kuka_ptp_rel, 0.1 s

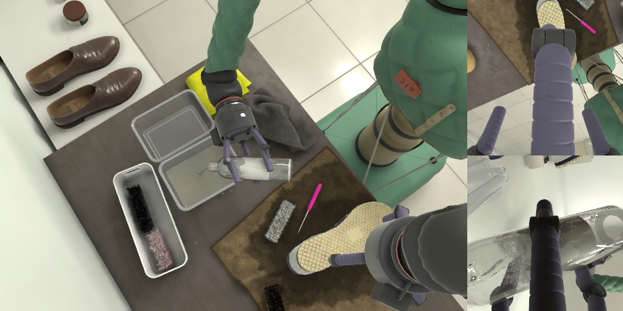R joints 25 59 32 66 77 79 -3, 580 -71 894, 29 95 7, -88 30 -36, 66. L joints -9 24 8 91 -23 62 20, 547 157 1107, 0 0 -100, 0 -100 0, 102. Torso joints 271. Camera 722 55 1706, -16 -22 -96, -82 57 0

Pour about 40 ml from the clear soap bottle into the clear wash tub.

R: PTP_REL {A1 -0.17, A2 -1.02, A3 0.67, A4 0.38, A5 -0.29, A6 -1.37, A7 -3.41}
R: GRIP(52.4)
